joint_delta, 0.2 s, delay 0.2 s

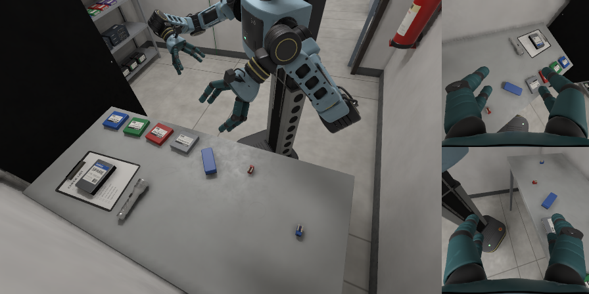R joints 55 40 -42 106 113 -91 30, 390 -49 262, -33 70 -63, 87 49 9, 112, tips 19 -66 131, 19 66 131, -19 66 131, -19 -66 131. L joints -12 64 59 130 -97 94 -51, 412 411 369, 74 -9 -67, 18 -93 33, 83, tips 19 49 132, 19 -50 132, -19 -50 132, -19 50 132. Torso joints 750. Camera 497 807 753, -11 -59 -80, -93 34 -12

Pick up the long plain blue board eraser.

L429575370583335483793465t500481499i500526498m500526498r500474498
